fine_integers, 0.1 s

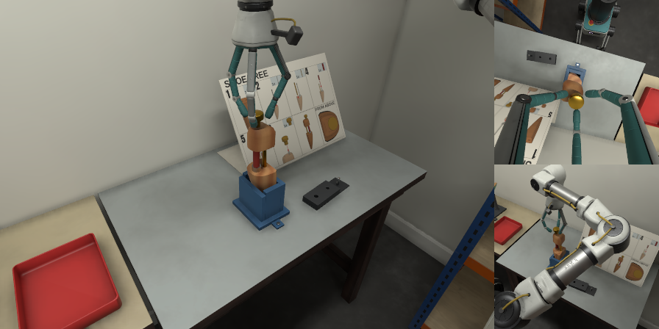R 540 -90 280, -1 -2 -100, 34 94 -2, 41, tips 0 -27 200, 23 14 200, -24 14 199. Base. Camera 112 298 577, 61 -52 -59, -65 -76 -1
53991,-8981,27951,-5430,-30890,264,4137,0,-2686,19969,2314,1364,19968,-2381,1383,19934,0,0,0

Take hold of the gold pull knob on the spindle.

54019,-9006,27936,4643,-30940,245,4100,0,-2667,19964,2260,1339,19922,-2359,1352,19941,-3,3,1
